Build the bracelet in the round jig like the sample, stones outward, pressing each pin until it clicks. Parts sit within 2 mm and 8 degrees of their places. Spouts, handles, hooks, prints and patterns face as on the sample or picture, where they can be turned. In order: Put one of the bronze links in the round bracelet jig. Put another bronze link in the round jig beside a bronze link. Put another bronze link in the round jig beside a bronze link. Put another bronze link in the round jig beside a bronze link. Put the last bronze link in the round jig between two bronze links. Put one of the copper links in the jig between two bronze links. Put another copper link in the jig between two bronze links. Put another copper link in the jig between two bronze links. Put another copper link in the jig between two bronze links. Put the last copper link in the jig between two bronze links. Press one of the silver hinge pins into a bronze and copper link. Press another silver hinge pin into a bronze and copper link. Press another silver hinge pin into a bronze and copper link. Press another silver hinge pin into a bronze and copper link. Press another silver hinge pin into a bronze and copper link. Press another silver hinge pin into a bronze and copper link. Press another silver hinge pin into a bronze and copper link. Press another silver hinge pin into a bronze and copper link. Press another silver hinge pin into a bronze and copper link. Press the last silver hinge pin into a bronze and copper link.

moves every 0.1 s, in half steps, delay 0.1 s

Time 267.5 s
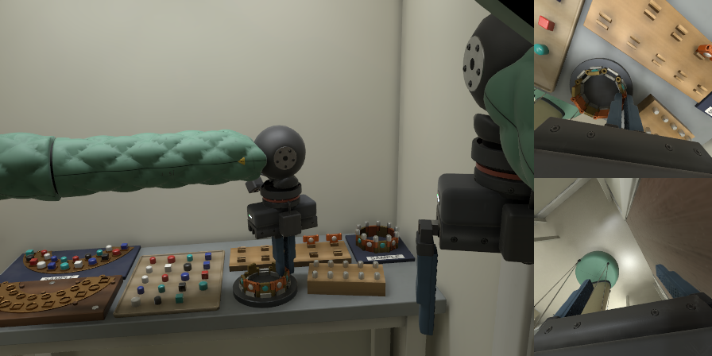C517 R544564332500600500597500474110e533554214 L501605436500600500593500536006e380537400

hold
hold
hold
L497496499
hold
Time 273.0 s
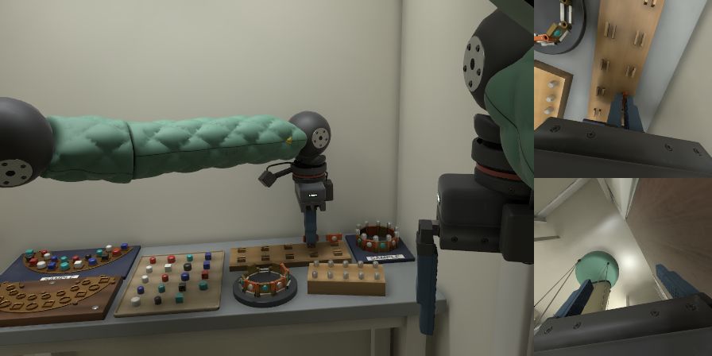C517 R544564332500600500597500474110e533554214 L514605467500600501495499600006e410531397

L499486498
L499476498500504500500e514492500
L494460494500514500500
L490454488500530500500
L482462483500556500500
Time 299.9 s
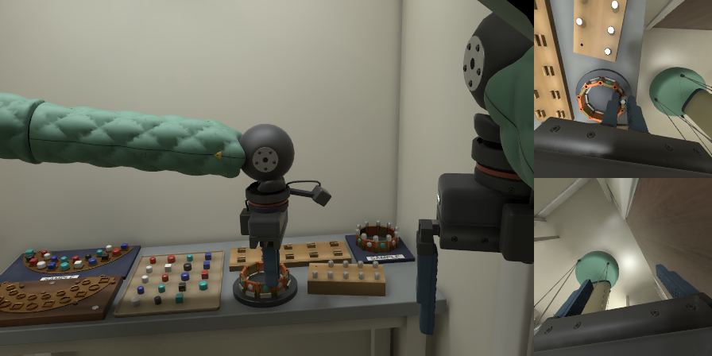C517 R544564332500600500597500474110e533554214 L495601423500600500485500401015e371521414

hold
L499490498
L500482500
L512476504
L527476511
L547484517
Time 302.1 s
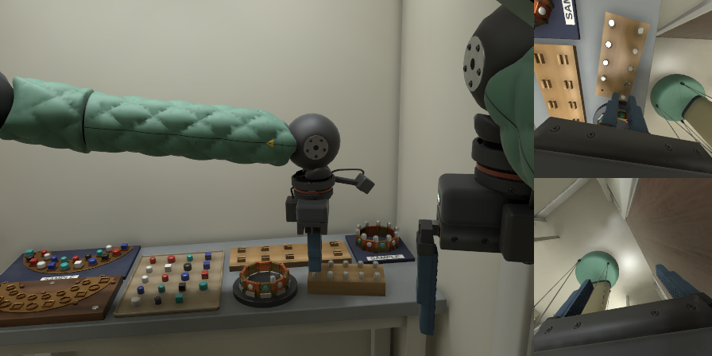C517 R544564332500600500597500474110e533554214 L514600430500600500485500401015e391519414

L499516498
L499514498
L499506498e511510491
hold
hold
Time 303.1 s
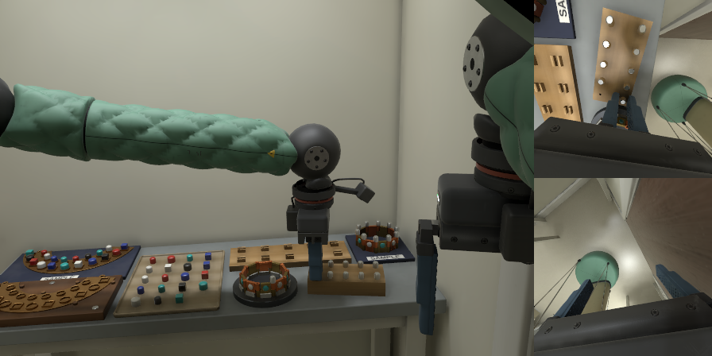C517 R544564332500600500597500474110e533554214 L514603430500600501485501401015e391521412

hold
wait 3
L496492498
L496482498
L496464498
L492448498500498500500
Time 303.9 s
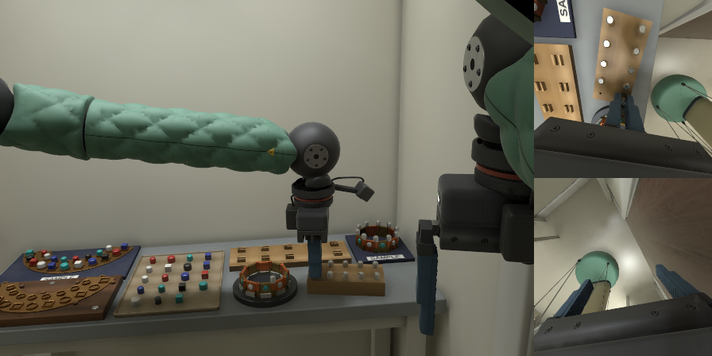C517 R544564332500600500597500474110e533554214 L514601430500600500486500401008e391520413

L477444494500494500500
L457450490500488500500
L445468486500486500500
L444484487500484500500
L455500489498488501500
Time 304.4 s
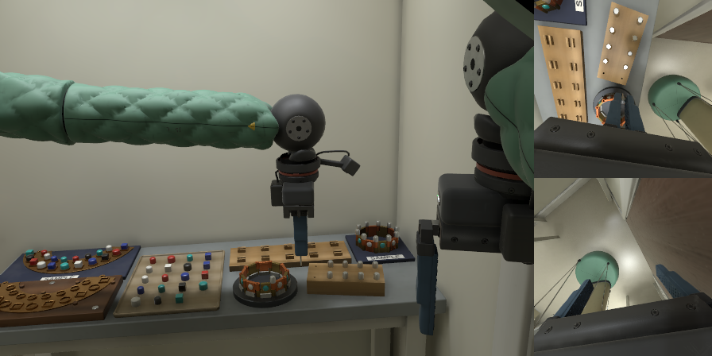C517 R544564332500600500597500474110e533554214 L506591429500600501493501400008e382517416

L471506492498492501500
L486506497500496500500
L496502498
hold
hold
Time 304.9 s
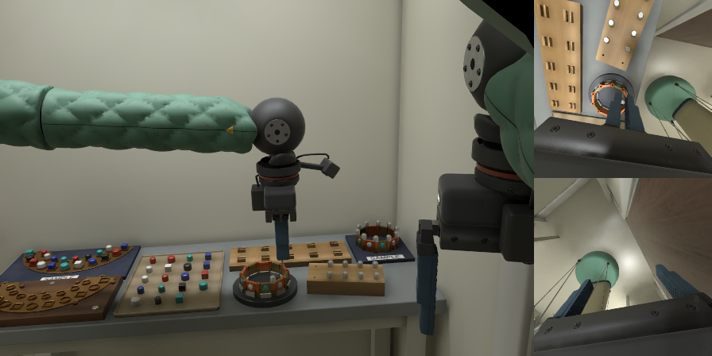C517 R544564332500600500597500474110e533554214 L500592427500600500499500400008e375519416

hold
hold
hold
hold
hold
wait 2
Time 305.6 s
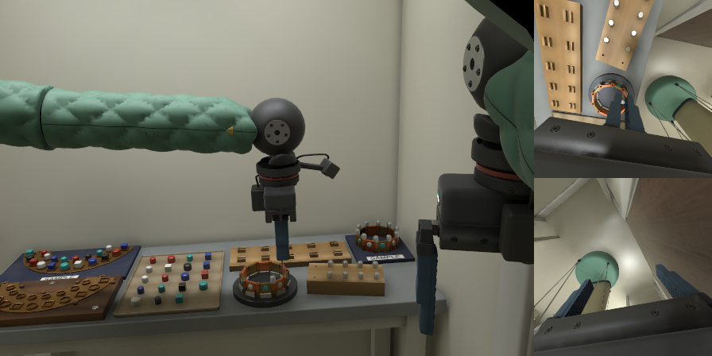C517 R544564332500600500597500474110e533554214 L500592427500600500499500400008e375519416

hold
L499500498
L499506498
L499512498
L499518498
L499520498
L497522499
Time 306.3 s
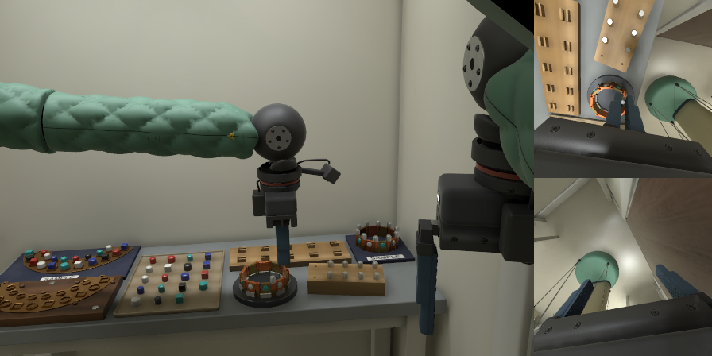C517 R544564332500600500597500474110e533554214 L500595427500600500499500400008e376520415

L497520499
L496520498
L496518498
L497516499
L497516499
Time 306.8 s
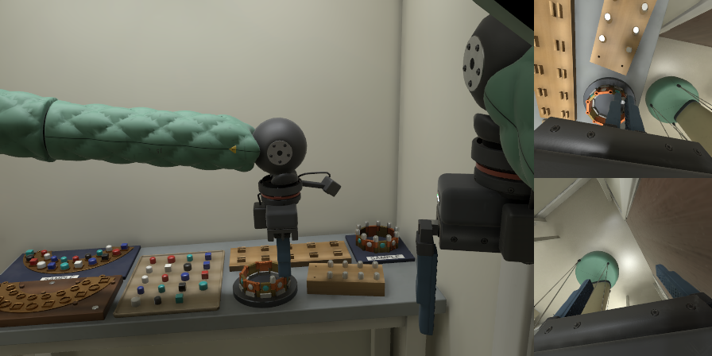C517 R544564331500600500597500474110e533554214 L500600427500600501499501400008e377522414

hold
L496510498
hold
hold
L496506498
L496504498
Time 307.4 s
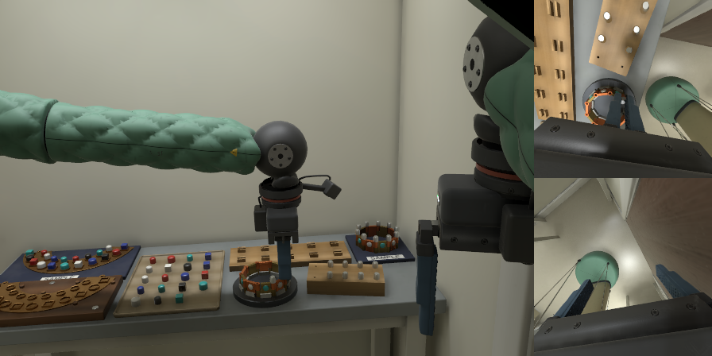C517 R544564332500600500597500474110e533554214 L501601427500600500499500400008e377522413

L496500498
L496498498500500500510
L496498498500500500507
hold
hold
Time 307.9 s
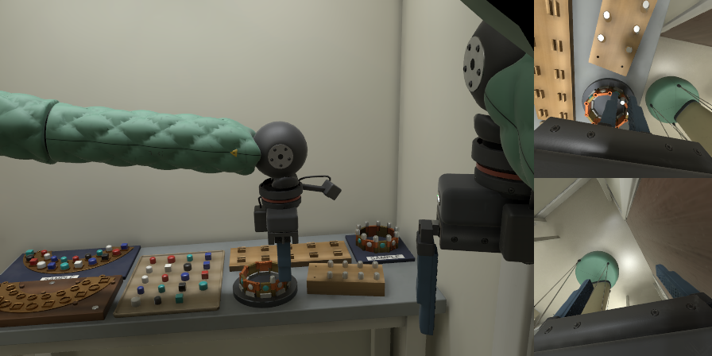C517 R544564332500600500597500474110e533554214 L500601427500600500499500400018e377522413

hold
hold
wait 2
L498488501
L501480502
L515474509500502500500
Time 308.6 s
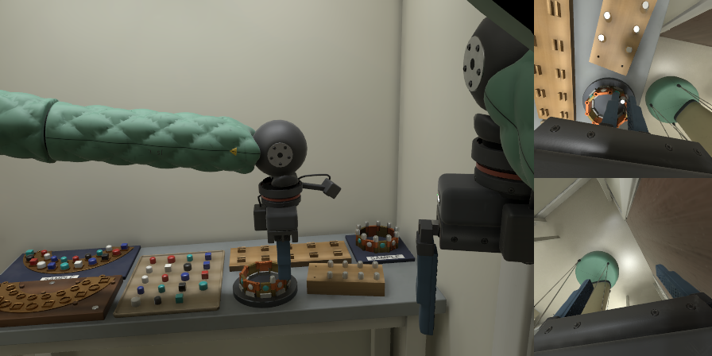C517 R544564332500600500597500474110e533554214 L500600427500600500499500400015e377522414

L533478517500506500500
L555484529500510500500
L568494535500512500500e584490493
L570496538500514500500
L560500533502512499500
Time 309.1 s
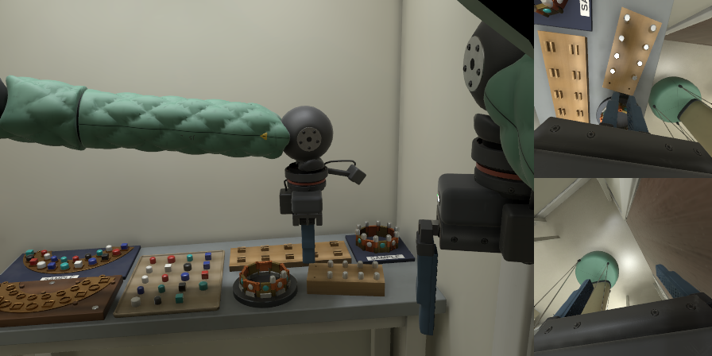C517 R544564332500600500597500474110e533554214 L513597434499600500492500400015e388518415

L542504525502508499500
L521510515502506499500
L509508506
L501504502
hold
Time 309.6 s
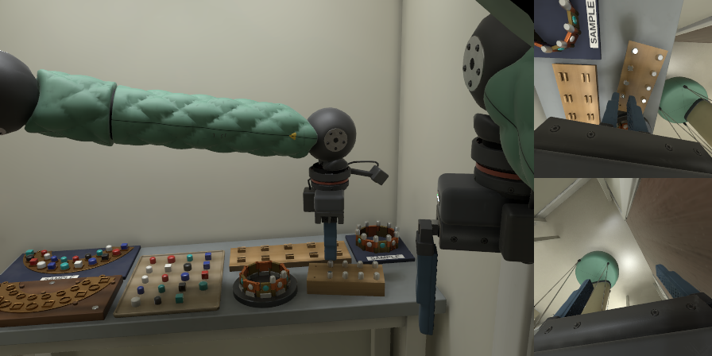C517 R544564332500600500597500474110e533554214 L521599439500600500485500401015e400516413

hold
hold
hold
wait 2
L497500499
L497506499
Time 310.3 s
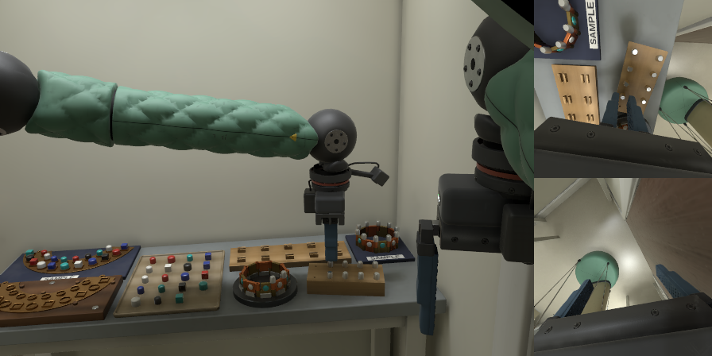C517 R544564332500600500597500474110e533554214 L522599439500600501485501401015e401516413

L496512498
L496516498
L496512498
L496506498
hold
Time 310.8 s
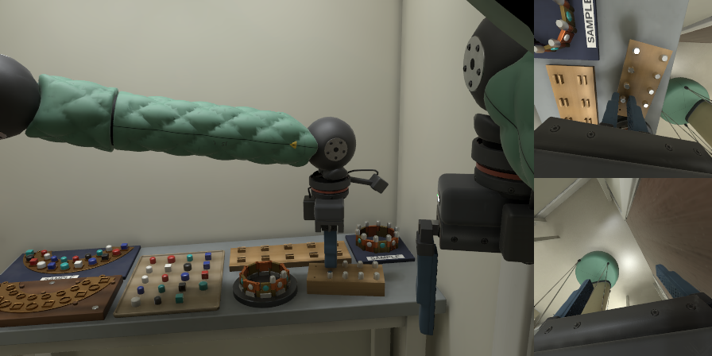C517 R544564332500600500597500474110e533554214 L521603439500600501485501401015e401518412

L497498499500500500485
hold
hold
hold
hold
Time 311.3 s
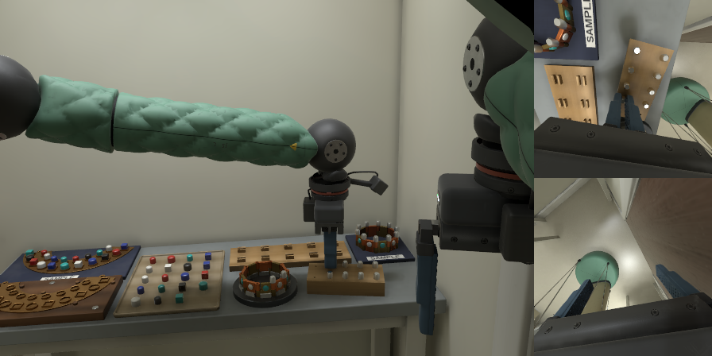C517 R544564332500600500597500474110e533554214 L521603439500600500485500401008e401518412

hold
L498490497
L498480497
L496462498499498498500
L492448498499494498500
L477446494500478500500
L461452487500458500500
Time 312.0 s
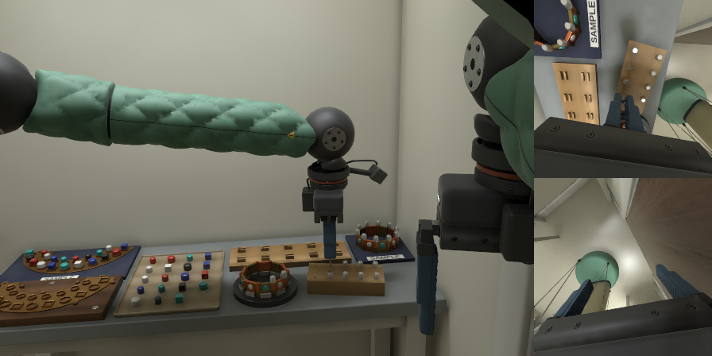C517 R544564332500600500597500474110e533554214 L521597439500600500487500401008e399516414

L443466482500438500500
L434482479500428500500e440534489
L435494478498432501500e445540481
L442500481498440501500
L461506487500456500500
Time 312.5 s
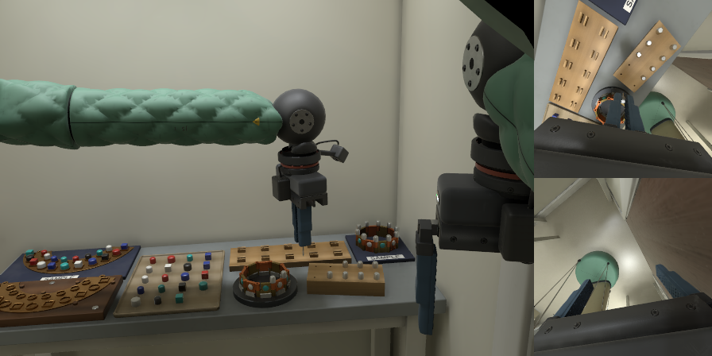C517 R544564332500600500597500474110e533554214 L507590435500600500538500408008e383521413

L476508492500472500500
L490506495500488500500
L496502498
hold
hold
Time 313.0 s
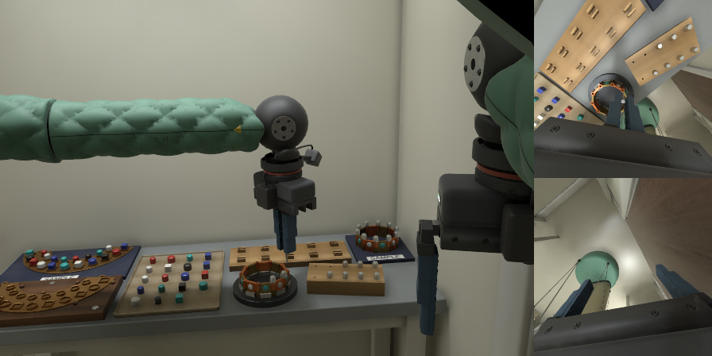C517 R544564332500600500597500474110e533554214 L502592433500600500559500419008e378525411

hold
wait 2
L497498499
L497500499
L496506498
L496512498
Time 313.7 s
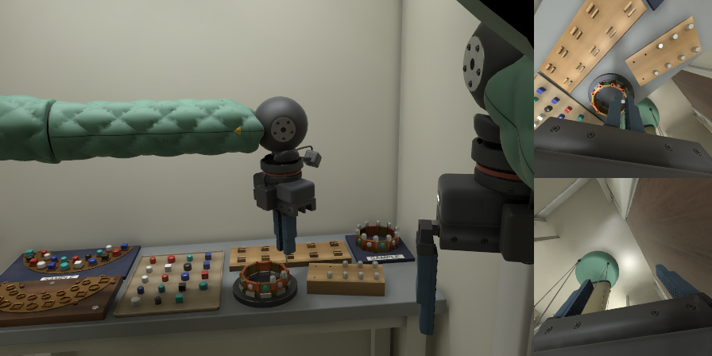C517 R544564332500600500597500474110e533554214 L502593433500600500558500419008e377525411

L496518498
L497520499
L497522499
L499520498
L498518497
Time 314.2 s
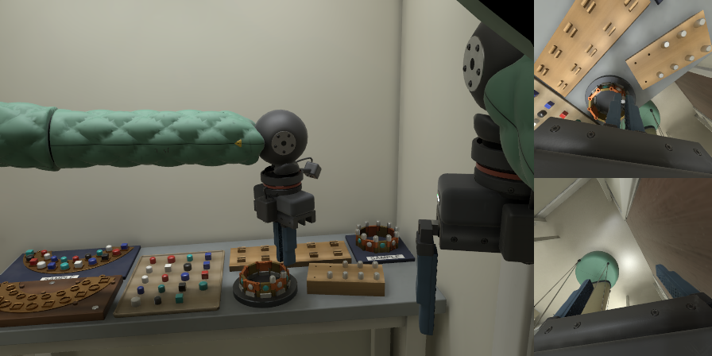C517 R544564332500600500597500474110e533554214 L501598433500600500558500419008e378527410

L496518498
L496516498
L497514499
L497510499
hold
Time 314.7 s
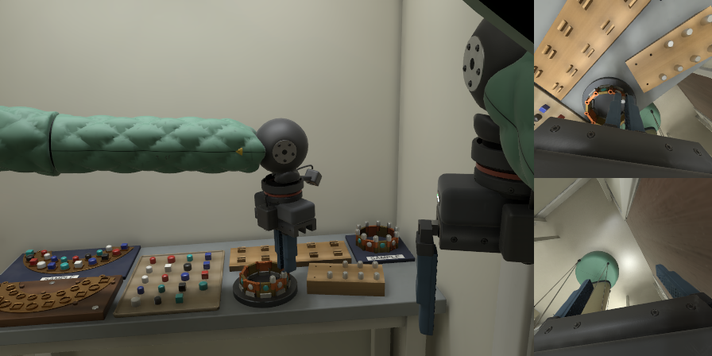C517 R544564331500600500597500474110e533554214 L501601433500600500558500419008e379528409

L496510498
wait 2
L496506498
L496504498
L496500498
L496498498500500500510
L496498498500500500507
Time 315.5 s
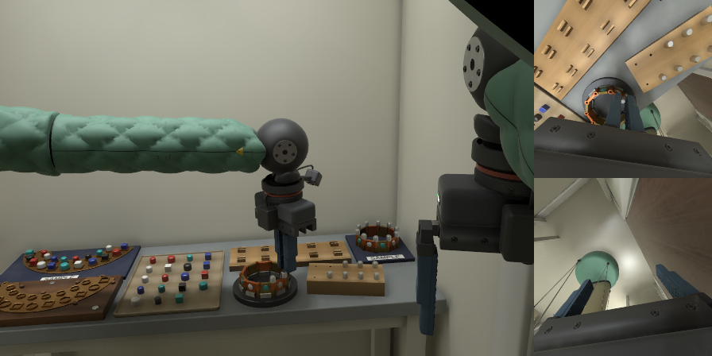C517 R544564332500600500597500474110e533554214 L502601433500600500558500419008e379528409

hold
L497496499
hold
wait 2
L499488498
L501480497500504500500
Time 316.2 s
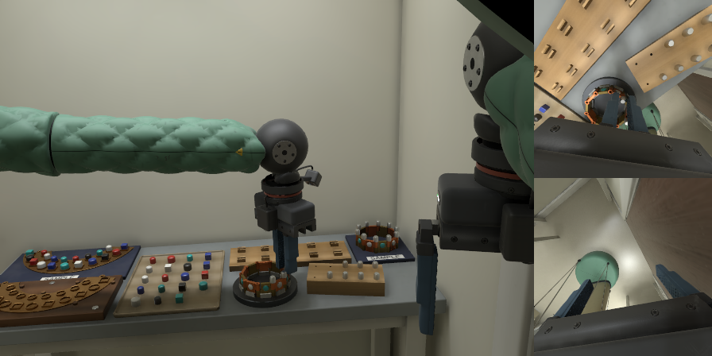C517 R544564332500600500597500474110e533554214 L501601433500600500558500419015e378528409

L512476497500518500500
L526476493500534500500
L547484488500556500500
L558492486500572500500
L560496485500574500500
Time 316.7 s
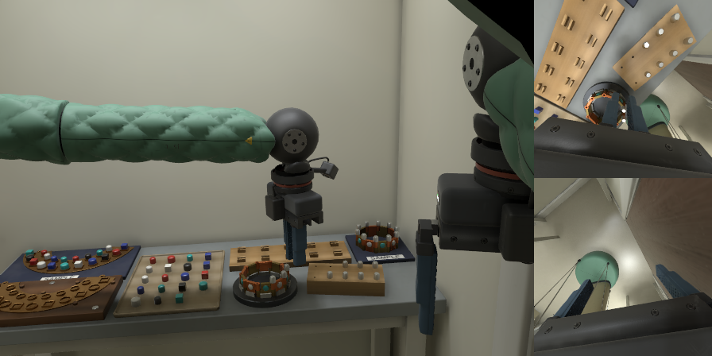C517 R544564332500600500597500474110e533554214 L509597432500600500530500405015e387521412

L550500489500564500500
L536506489500548500500
L520508494499528498500e534500490
L507508496499514498500
L501504497
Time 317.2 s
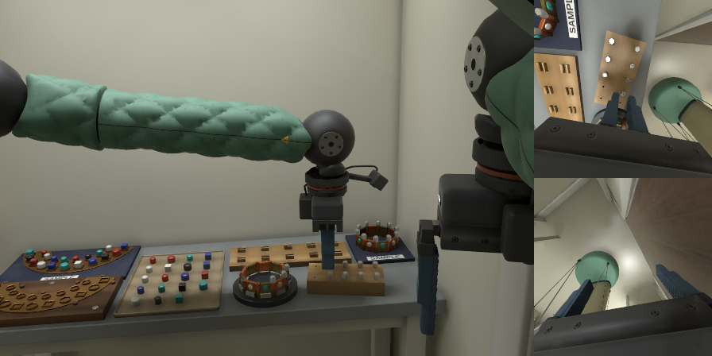C517 R544564332500600500597500474110e533554214 L519599430500600500488500401015e396518413

hold
hold
hold
hold
hold
